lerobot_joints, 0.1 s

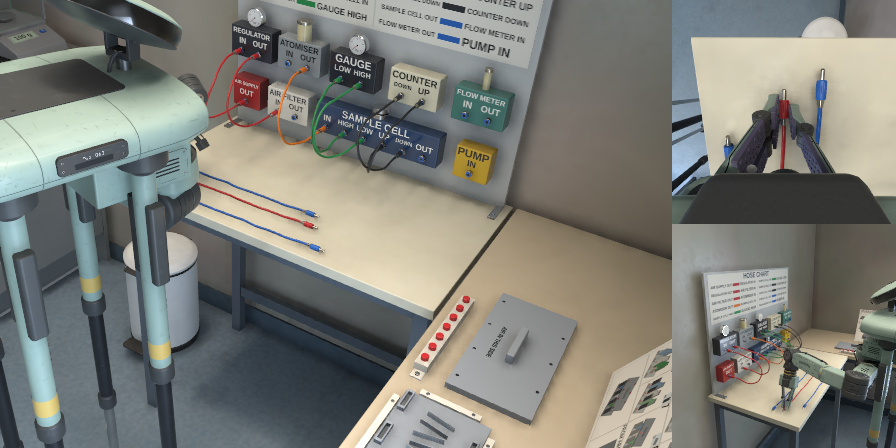R joints -111 101 84 125 -88 -97 -119, 470 353 23, -8 28 -96, 96 26 0, 11. Torso joints 616. Base. Camera -470 -1130 984, 62 57 -54, 71 -70 8
{"j1.pos": -111.1, "j2.pos": 101.3, "j3.pos": 83.6, "j4.pos": 125.1, "j5.pos": -88.2, "j6.pos": -97.1, "j7.pos": -119.1, "grip.pos": 10, "t1.pos": 616.0, "forward.pos": 0.0, "left.pos": 0.0, "turn_left.pos": 0.0}

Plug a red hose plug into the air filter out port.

{"j1.pos": -111.2, "j2.pos": 101.6, "j3.pos": 82.8, "j4.pos": 125.0, "j5.pos": -88.8, "j6.pos": -97.5, "j7.pos": -118.8, "grip.pos": 0, "t1.pos": 616.0, "forward.pos": 0.1, "left.pos": 0.0, "turn_left.pos": 0.0}
